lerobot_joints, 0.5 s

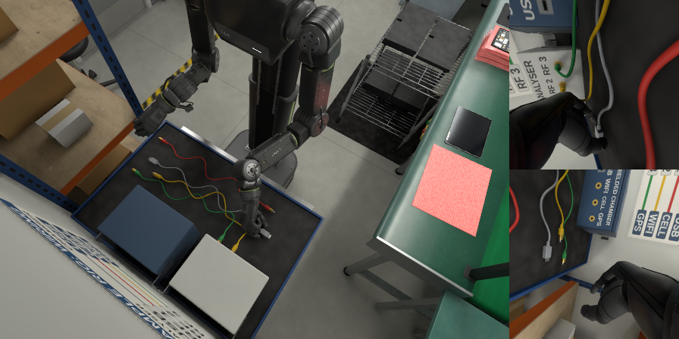R joints -1 -1 -27 124 -45 -76 -27, 471 -159 134, 35 -74 -57, 91 42 0, 13, tips 13 22 105, 13 57 106, 5 37 63, -8 34 56, -18 33 50. L joints 2 12 -12 100 -40 -68 1, 494 334 10, 2 78 -63, -100 2 0, 16, tips 12 -19 105, 12 -60 105, 5 -37 62, -8 -34 55, -18 -32 49. Torso joints 916. Base. Camera 718 435 958, -37 -23 -90, -57 82 3
{"right_j1.pos": -0.5, "right_j2.pos": -0.9, "right_j3.pos": -27.2, "right_j4.pos": 123.8, "right_j5.pos": -44.9, "right_j6.pos": -76.5, "right_j7.pos": -26.8, "right_grip.pos": 16, "right_thumb_x.pos": 12.8, "right_thumb_y.pos": 21.6, "right_thumb_z.pos": 104.7, "right_index_x.pos": 12.5, "right_index_y.pos": 56.9, "right_index_z.pos": 105.7, "right_middle_x.pos": 5.2, "right_middle_y.pos": 36.7, "right_middle_z.pos": 62.6, "right_ring_x.pos": -8.4, "right_ring_y.pos": 34.0, "right_ring_z.pos": 55.6, "right_little_x.pos": -18.1, "right_little_y.pos": 32.8, "right_little_z.pos": 50.3, "left_j1.pos": 1.7, "left_j2.pos": 12.5, "left_j3.pos": -12.0, "left_j4.pos": 99.8, "left_j5.pos": -39.9, "left_j6.pos": -68.1, "left_j7.pos": 1.4, "left_grip.pos": 20, "left_thumb_x.pos": 11.9, "left_thumb_y.pos": -19.3, "left_thumb_z.pos": 104.5, "left_index_x.pos": 12.4, "left_index_y.pos": -60.0, "left_index_z.pos": 105.4, "left_middle_x.pos": 5.0, "left_middle_y.pos": -36.6, "left_middle_z.pos": 62.0, "left_ring_x.pos": -8.5, "left_ring_y.pos": -34.1, "left_ring_z.pos": 55.1, "left_little_x.pos": -18.3, "left_little_y.pos": -32.4, "left_little_z.pos": 49.5, "t1.pos": 915.8, "forward.pos": 0.0, "left.pos": 0.0, "turn_left.pos": 0.0}

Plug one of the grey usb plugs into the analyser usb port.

{"right_j1.pos": -0.5, "right_j2.pos": -0.9, "right_j3.pos": -27.2, "right_j4.pos": 123.7, "right_j5.pos": -44.9, "right_j6.pos": -76.5, "right_j7.pos": -26.9, "right_grip.pos": 16, "right_thumb_x.pos": 12.9, "right_thumb_y.pos": 21.7, "right_thumb_z.pos": 104.7, "right_index_x.pos": 12.1, "right_index_y.pos": 57.3, "right_index_z.pos": 105.5, "right_middle_x.pos": 5.8, "right_middle_y.pos": 36.7, "right_middle_z.pos": 62.7, "right_ring_x.pos": -8.4, "right_ring_y.pos": 34.2, "right_ring_z.pos": 55.5, "right_little_x.pos": -18.2, "right_little_y.pos": 32.3, "right_little_z.pos": 49.6, "left_j1.pos": 1.7, "left_j2.pos": 12.5, "left_j3.pos": -12.0, "left_j4.pos": 99.7, "left_j5.pos": -39.9, "left_j6.pos": -68.1, "left_j7.pos": 1.4, "left_grip.pos": 4, "left_thumb_x.pos": 13.0, "left_thumb_y.pos": -28.0, "left_thumb_z.pos": 104.7, "left_index_x.pos": 13.5, "left_index_y.pos": -49.6, "left_index_z.pos": 105.7, "left_middle_x.pos": 5.0, "left_middle_y.pos": -36.9, "left_middle_z.pos": 62.0, "left_ring_x.pos": -8.5, "left_ring_y.pos": -34.1, "left_ring_z.pos": 54.9, "left_little_x.pos": -18.1, "left_little_y.pos": -32.4, "left_little_z.pos": 49.5, "t1.pos": 915.8, "forward.pos": 0.1, "left.pos": 0.0, "turn_left.pos": 0.0}
